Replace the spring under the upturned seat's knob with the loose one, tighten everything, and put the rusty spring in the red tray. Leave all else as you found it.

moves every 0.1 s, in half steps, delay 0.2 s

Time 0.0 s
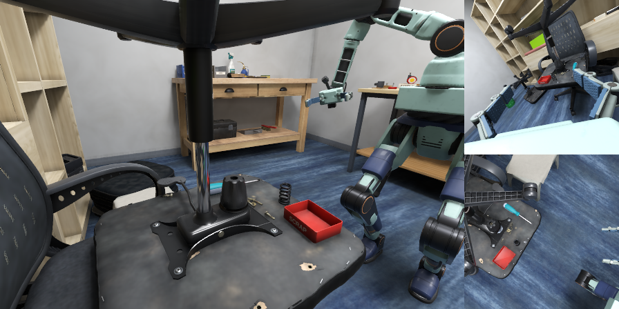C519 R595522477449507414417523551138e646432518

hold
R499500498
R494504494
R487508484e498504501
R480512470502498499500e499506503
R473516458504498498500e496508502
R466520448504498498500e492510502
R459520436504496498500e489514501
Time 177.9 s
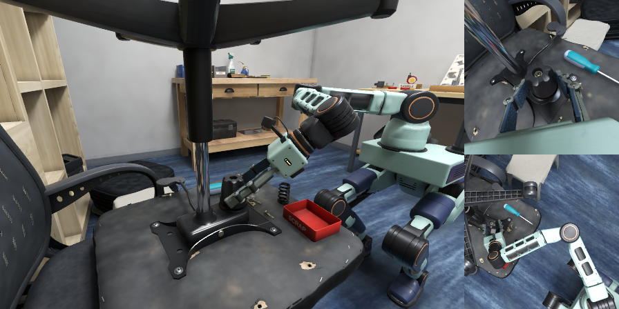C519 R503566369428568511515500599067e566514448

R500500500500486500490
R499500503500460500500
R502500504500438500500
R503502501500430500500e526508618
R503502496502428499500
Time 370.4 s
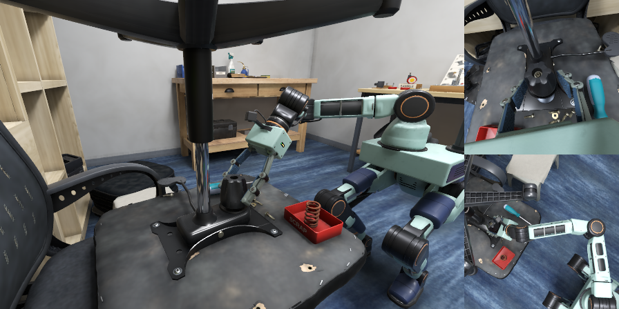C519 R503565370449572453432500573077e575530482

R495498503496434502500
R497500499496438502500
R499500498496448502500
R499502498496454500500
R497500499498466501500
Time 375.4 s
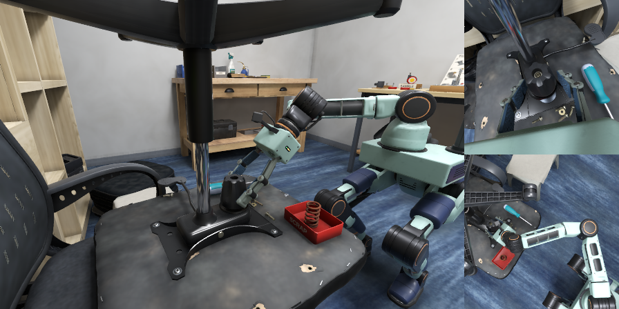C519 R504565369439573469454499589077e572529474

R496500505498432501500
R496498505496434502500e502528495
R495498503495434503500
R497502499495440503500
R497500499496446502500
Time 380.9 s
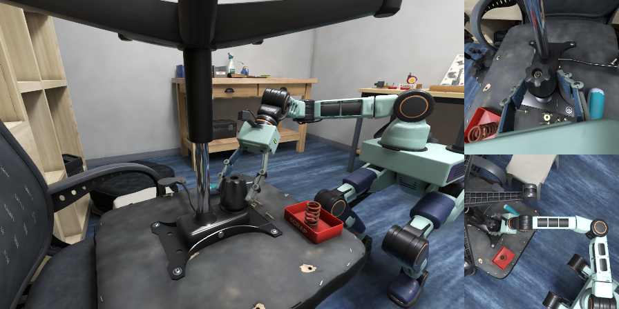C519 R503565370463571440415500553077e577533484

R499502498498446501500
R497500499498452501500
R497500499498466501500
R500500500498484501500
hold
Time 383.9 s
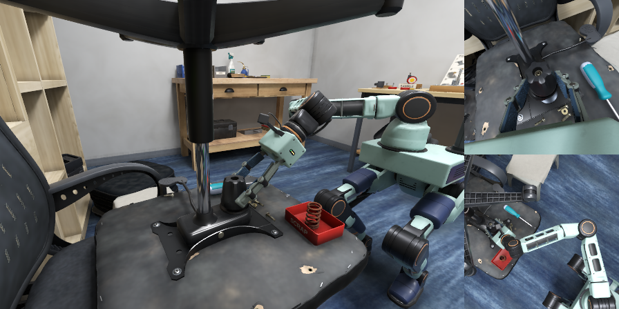C519 R505565368430569480472500596066e570529468

R491498500499546503500
R492498502499536503500
R492498502499520503500
R493498504499510503511
hold
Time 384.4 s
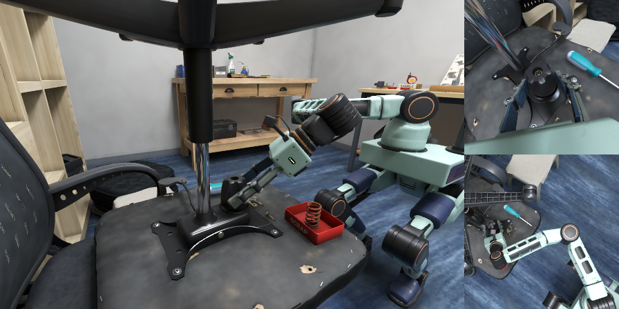C519 R505565367428569507509499600066e566527449

hold
hold
hold
hold
R500500500500492500500
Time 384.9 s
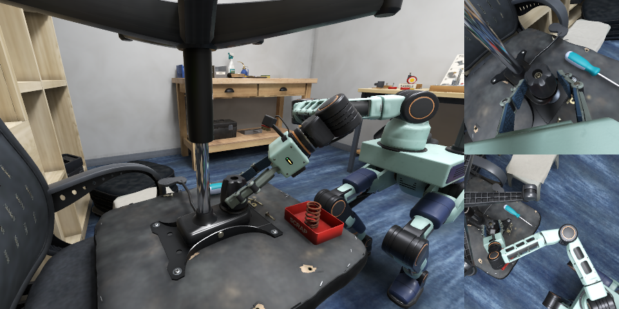C519 R504565368428568511515500599077e566527447

R501500502499474498500
R500500504500460496500
R500500504500450496500
R499502503500442496500e522514593
R500502504503438496500
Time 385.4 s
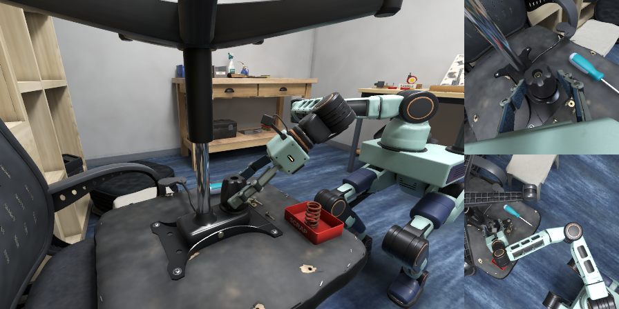C519 R504565368428569499498500600077e567527456

R498500505503434496500e531512588
R497498504501430497500
R496500505499428498500e528516558
R496500505499428498500
R496502505498432501500e510520515
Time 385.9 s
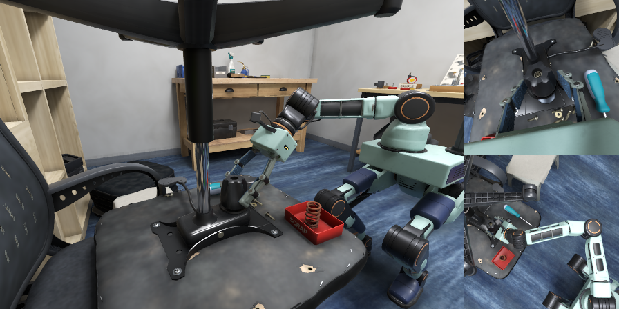C519 R504565369443572460442499582077e574530479

R495500503498432501500
R496500500496436502500
R496498500496438502500e483520455
R498500501498446501500
R499500498498452501500
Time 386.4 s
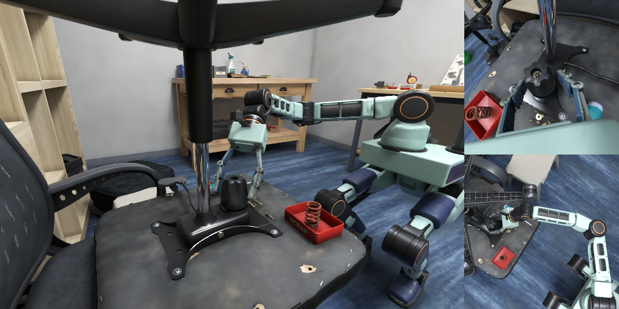C519 R502565370478570432405500530077e576535481

R499500498498468501500
R500500500498486501500
hold
hold
hold
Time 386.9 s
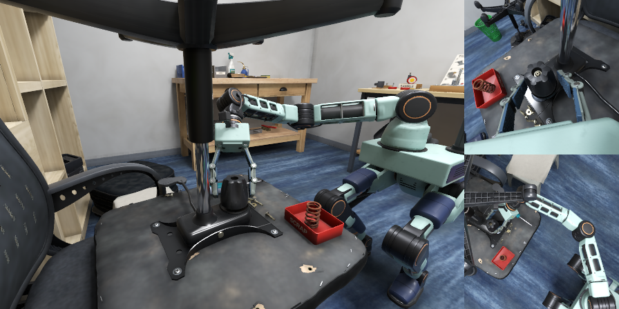C519 R502565370504568427400500494077e571535469

R499502498
R501502497500500500460
R501500497500500500460
R502500499500500500460
R500500500500500500460
R498500501500500500490
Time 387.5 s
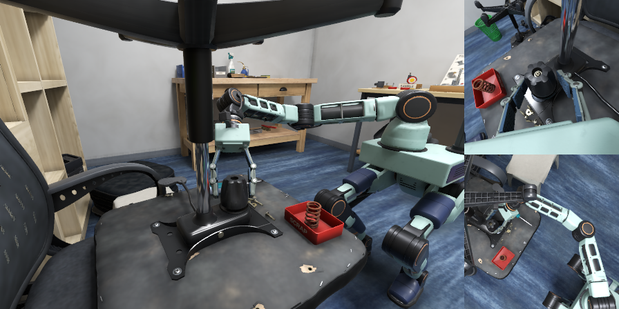C519 R502565370504568427400500494071e571535469

R500500500500500500490
R499500498500504500490
R500502500500516500500
R500502500500532500500
R499502503500544500500
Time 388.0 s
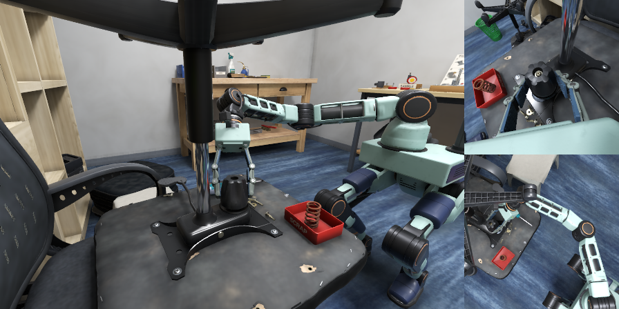C519 R502565370504568427400500494067e571535469

R496502502501550502500e524506555
R494502501499558503500
R493502504499562503500
R492502502499564503500e510472528
R492504502499566503500e500474509
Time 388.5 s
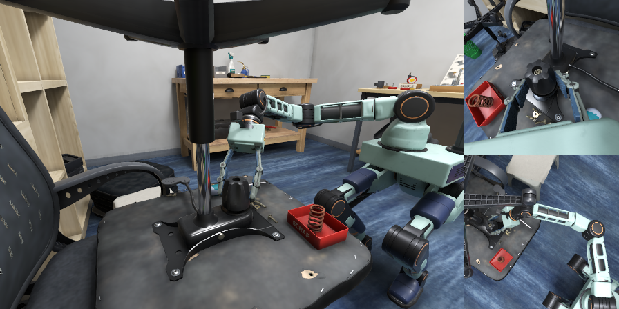C519 R504565369478569431405501530066e576536482

R493504499499568503500e489482483
R493502499499570503500
R492502497498568501500
R490500498498568501500e466494423
R490500498498566501500e467494416
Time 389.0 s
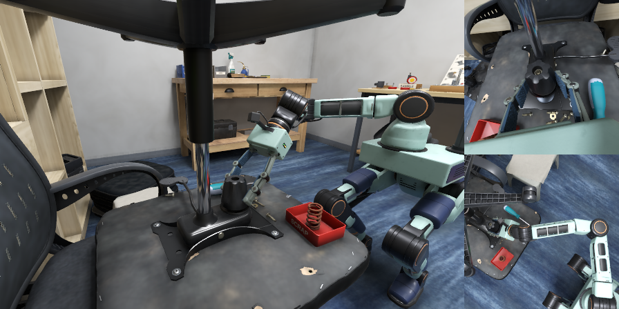C519 R505565369444569454437500577066e576530483

R490500498499566503500e468490406
R488498499497560504500e475494405
R488498499497556504500
R488498499497550504500
R488498499497542504500
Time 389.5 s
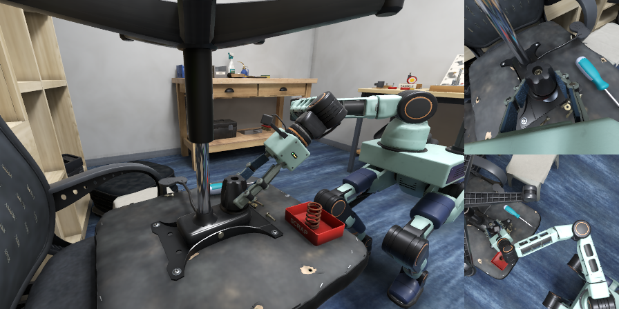C519 R505565368428569490486499599066e568528462

R489498501499528503500
R490498503499516503511
R490498503
hold
hold
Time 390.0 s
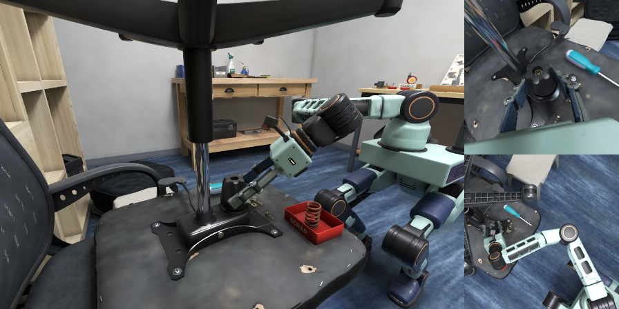C519 R505565368428569509512499599068e566527448

R500500500498498501500
R501500502500484500500
R502500504501466497500
R500500504500454496500e513510584
R500500504500446496500
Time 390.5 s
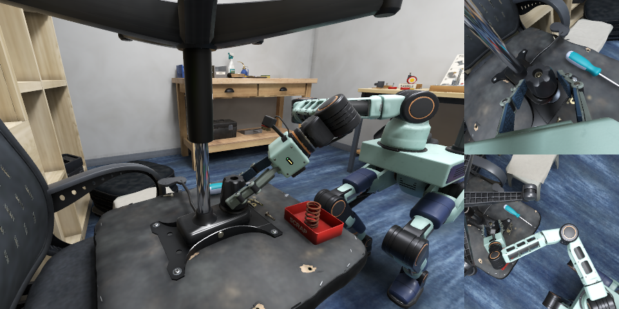C519 R504565368427568508510500599077e566527450

R499502503502440495500
R497502504502436495500e528510587
R500502504503432496500
R498500505501428497500e531512572
R496498505499428498500
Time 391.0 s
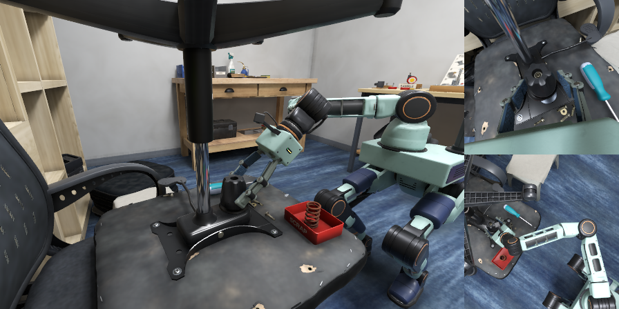C519 R504565369436571472460499592077e571528473

R496500505497430499500e517522527
R495498503498432501500
R496502500496434502500e495528482
R496500500496438502500
R496500502496444502500
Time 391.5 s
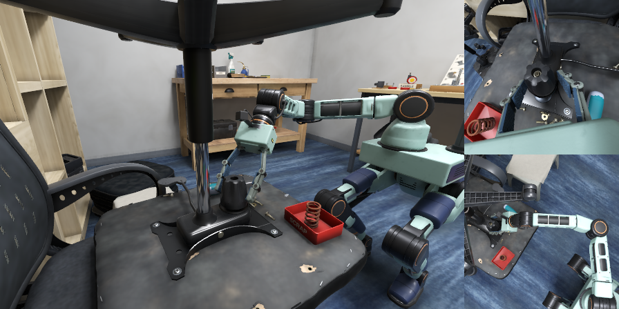C519 R503565370467571438412500547077e577532483

R497498499496448502500
R499502498498458501500
R500500500498476501500
R500500500
hold
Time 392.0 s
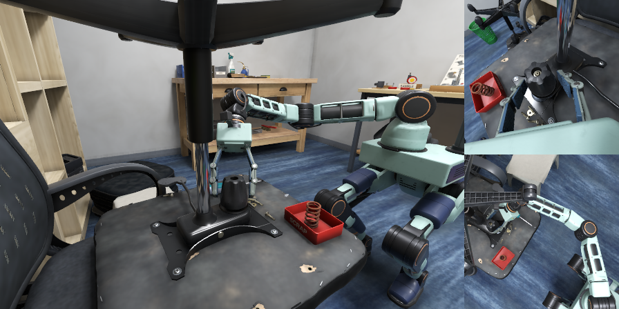C519 R502565370502568427400500497077e571535471

hold
hold
R499500498500500500460
R501500497500500500460
R502500499500500500460
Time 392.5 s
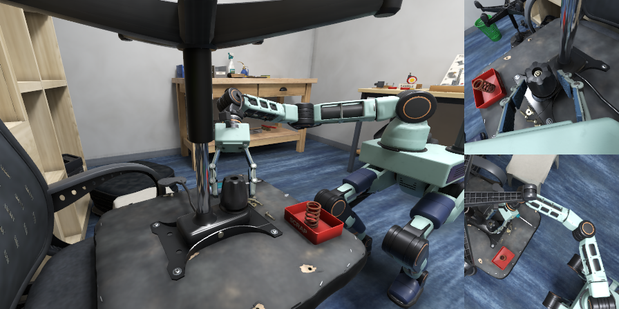C519 R502565370504568427400500495077e571535469

R500500500500500500460
R498500501500500500490
R498500501500500500490
R498502501500502500490
R500502500500516500500e509514522
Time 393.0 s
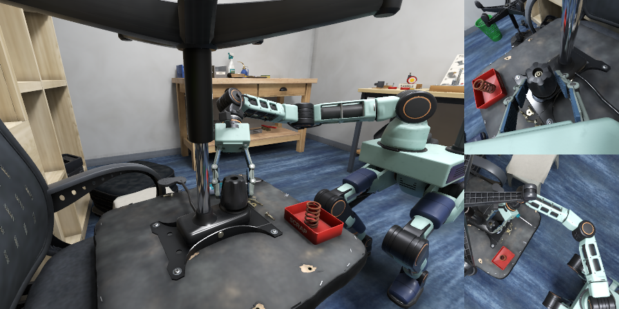C519 R502565370504568427400500494067e571535469

R500502500500532500500
R500502500501544502500
R498502501499550503500
R496502502499558503500e524494555
R493502504499562503500
